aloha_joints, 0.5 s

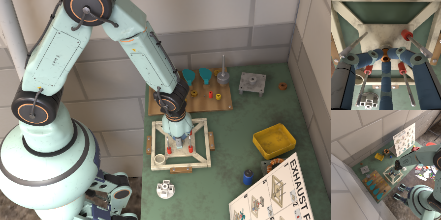R joints 16 23 130 25 21 4, 339 -74 28, 3 11 -99, 72 -69 -5, 11, tips 0 -13 146, 11 5 145, -12 8 145. Torso joints 275. Base. Camera 215 -779 1035, 8 64 -77, 96 -25 -10
[0.279, 0.408, 2.275, 0.440, 0.358, 0.076, 0.07, 0.000, -0.013, 0.146, 0.011, 0.005, 0.145, -0.012, 0.008, 0.145, 0.275, 0.000, 0.000, 0.000]

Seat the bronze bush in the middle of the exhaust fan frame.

[0.184, 0.421, 2.275, 0.061, 0.305, 0.528, 0.05, 0.000, 0.005, 0.135, -0.015, -0.005, 0.128, 0.011, -0.007, 0.128, 0.274, 0.000, 0.000, 0.000]
